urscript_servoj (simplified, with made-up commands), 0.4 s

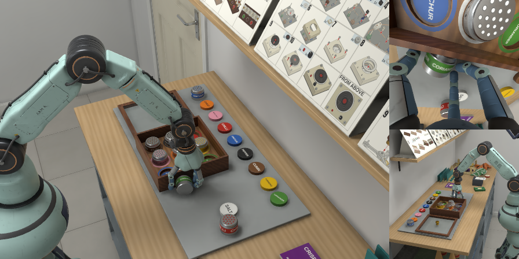R joints 13 38 101 2 32 -1, 519 -127 913, 9 -2 -100, 96 -25 9, 51, tips 0 -77 146, 10 6 146, -10 6 147. Torso joints 318. Base. Camera 123 -1206 2052, 28 73 -62, 92 -39 -5
servoj([0.2355, 0.6671, 1.7559, 0.0303, 0.5532, -0.0096])
rq_move(163)
set_thumb([0.000, -0.077, 0.146])
set_index([0.010, 0.006, 0.146])
set_middle([-0.010, 0.006, 0.147])
set_torso([0.318])
set_base([0.000, 0.000, 0.0000])

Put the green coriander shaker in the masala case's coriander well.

servoj([0.2353, 0.6713, 1.7646, 0.0316, 0.5388, -0.0104])
rq_move(164)
set_middle([-0.010, 0.005, 0.147])
set_base([0.000, 0.000, -0.0001])
